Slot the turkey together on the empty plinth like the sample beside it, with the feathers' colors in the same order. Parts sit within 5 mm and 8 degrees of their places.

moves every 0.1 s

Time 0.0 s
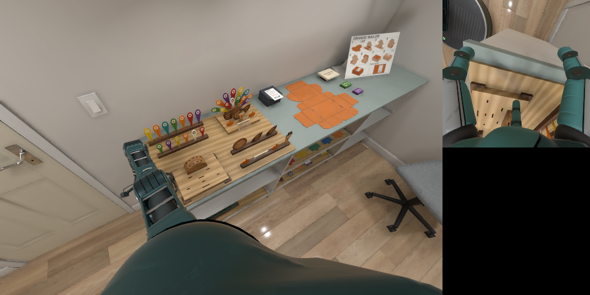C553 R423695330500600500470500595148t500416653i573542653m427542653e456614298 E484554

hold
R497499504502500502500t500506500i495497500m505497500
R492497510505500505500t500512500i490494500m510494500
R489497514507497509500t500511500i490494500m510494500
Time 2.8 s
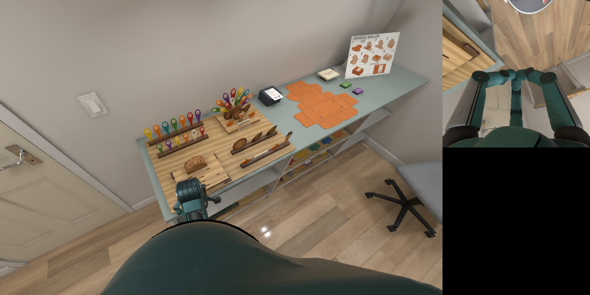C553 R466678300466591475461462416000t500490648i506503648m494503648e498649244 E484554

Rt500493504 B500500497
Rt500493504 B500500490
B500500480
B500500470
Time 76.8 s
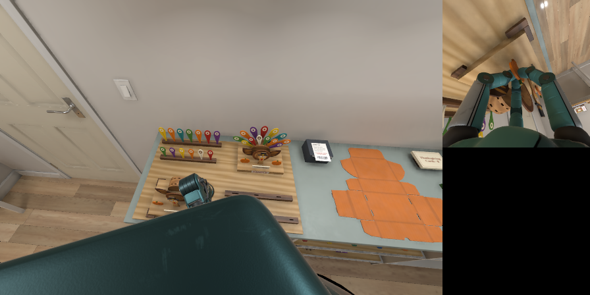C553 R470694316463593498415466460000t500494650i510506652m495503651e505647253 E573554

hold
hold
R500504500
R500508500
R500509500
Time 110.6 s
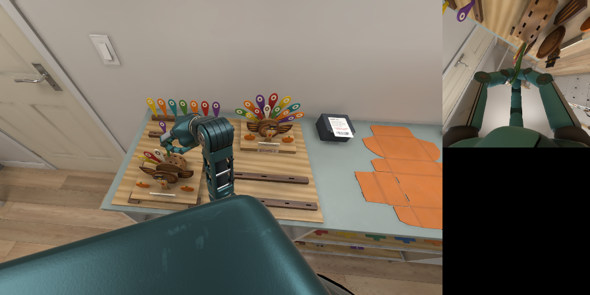C553 R457615336428569508491502400000t500489651i505503651m495503651e504634284 E573554

R500506496
R500502499
hold
hold
R501504500
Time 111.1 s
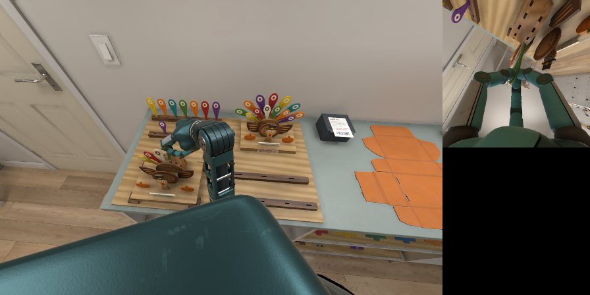C553 R458616334428569508491502400000t500489651i505503651m495503651e504635282 E573554

R502509500
R501510500
R500508500
R499506500
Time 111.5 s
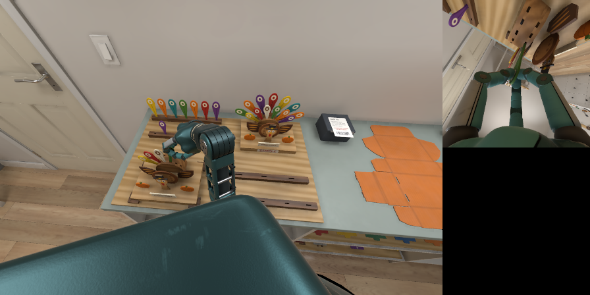C553 R458620335428569507491502400000t500489651i505503651m495503651e505637279 E573554

R499505500
R499503500
hold
hold
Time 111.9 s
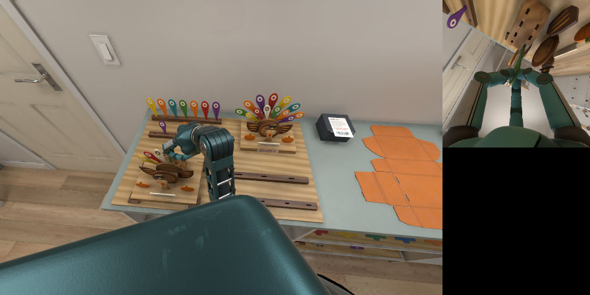C553 R458621335428569508491502400000t500489651i505503651m495503651e505637278 E573554

R498507501499499499500
R497512502499498499500
R497513501
R498511500500499500500
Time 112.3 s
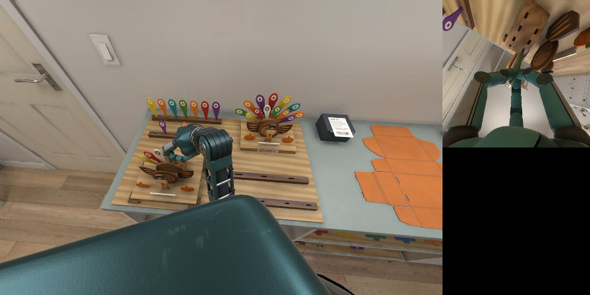C553 R457625335428570506493501400000t500489651i505503651m495503651e505638276 E573554

R499507500
hold
hold
hold
R500501501t500516491i480488485m520489485
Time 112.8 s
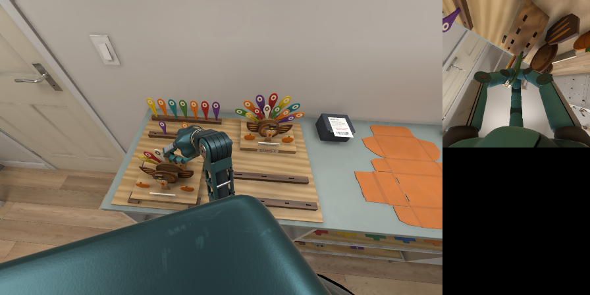C553 R456627335428569505494501400000t500489651i505503651m495503651e505639275 E573554

R500500501t500501500i499500500m501500500
Rt500499500i501500500m499500500
R500499500t500499500i501501500m499501500
R500496500t500499499i501501499m499501499
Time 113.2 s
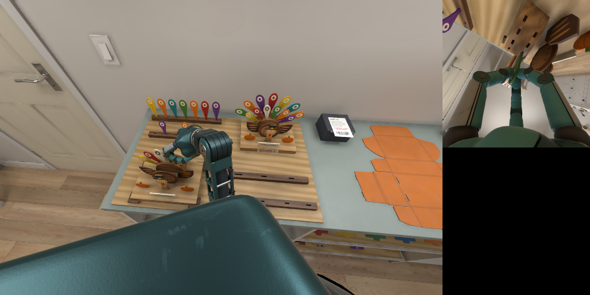C553 R457626335428570505494501400003t500486652i507504652m493504652e505639275 E573554

R501490500t500498499i502501499m498501499
R500481498501498499500t500493500i509505500m491505500
R499475499502497498500t500492500i510506500m490506500
R498469508502498496500t500495501i507504501m493504501
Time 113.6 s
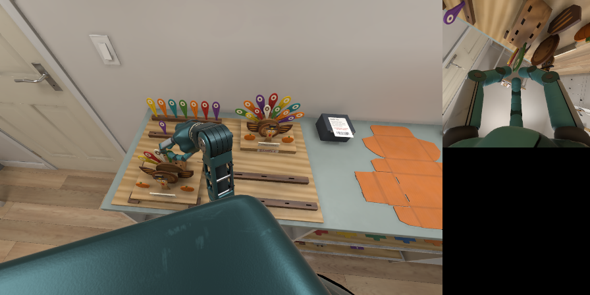C553 R457619335429571505496503400018t500480652i514508652m486508651e504635281 E573554

R498467521501499495500t500501500
R496477539499502493500
R494489554498504490500t500502500
R492502559498503487500
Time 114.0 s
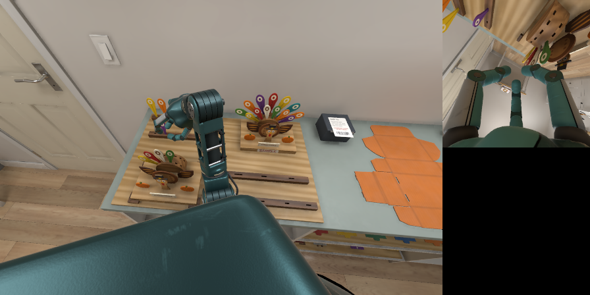C553 R455610347436577505495503400022t500480652i517510652m483510652e498621297 E573554

R491514558498502484500
R493525554499501480500
R496532548500500476500
R504535538501499477500
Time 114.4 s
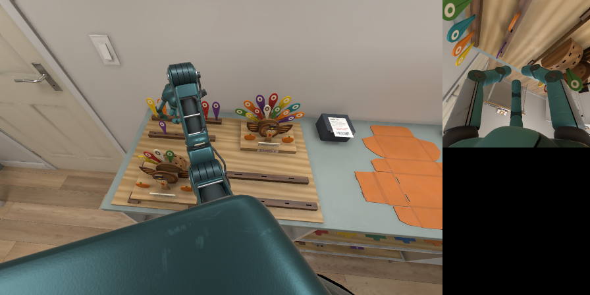C553 R452619374463593503495501400022t500481652i517510652m483510652e490607306 E573554

R512535526501499480500
R517529515501502487500
R518523508501503493500
R512521503
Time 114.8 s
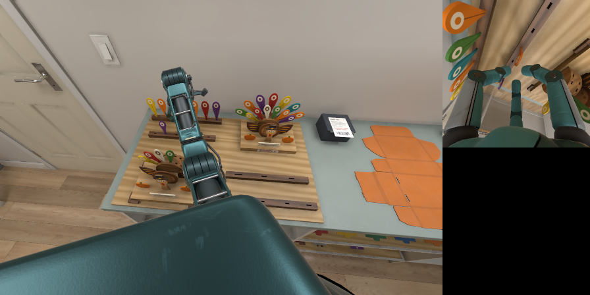C553 R459632382483598503494502400022t500481652i517510652m483510652e488604306 E573554

R505521500500501499500
R500518499
R499513499
R500507499
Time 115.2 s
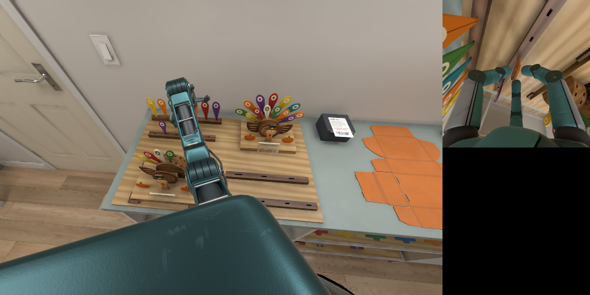C553 R460639382484599503493502400022t500481652i517510652m483510652e489608305 E573554

hold
hold
hold
Rt500502500i498499500m502499500
R500501500t500505500i496498500m504498500
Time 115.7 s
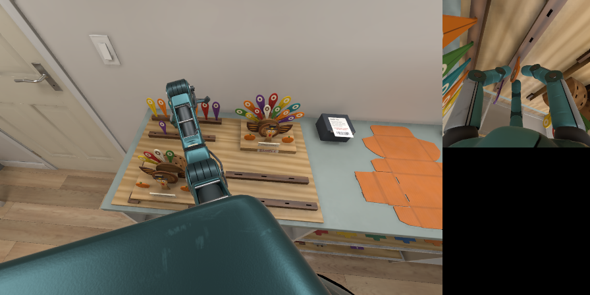C553 R460640382484599504493503400021t500481652i517510652m484509652e489608304 E573554

hold
Rt500505500i496498500m504498500
Rt500505500i496498500m504498500
Rt500505500i496498500m504498500
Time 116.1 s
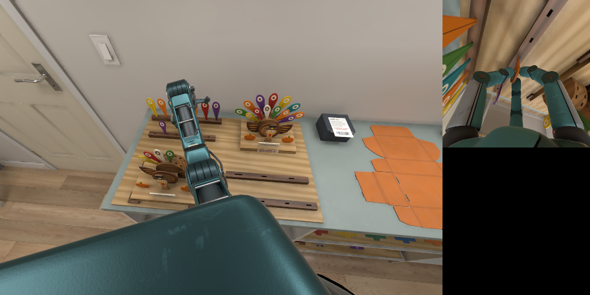C553 R460640382484599504493502400011t500487652i512507653m488507652e489608304 E573554

R500498500t500505500i496497500m504498500
R500495500t500499500i495497500m500500499
R500492500i494497499m500500499
R500488500t500503499i498499499m502499499
